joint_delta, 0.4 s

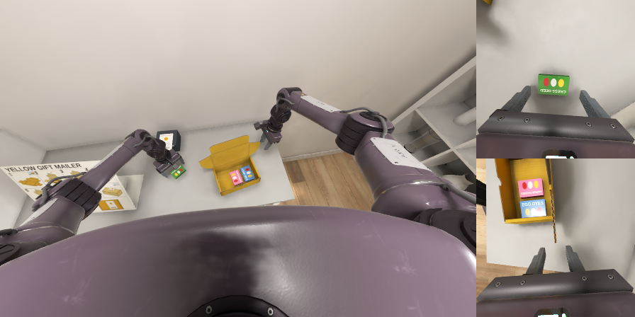R joints 64 23 -84 47 -70 -2 3, 556 -173 145, -8 19 -98, 96 29 -2, 40. L joints 37 37 -54 56 -63 -31 -50, 490 312 60, 0 0 -100, -67 74 0, 99. Torso joints 910. Base. Camera 122 -4 841, 46 -3 -89, -7 -100 0

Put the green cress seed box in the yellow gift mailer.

R500499500497500501499500 L501474486453536504478500 B500500500
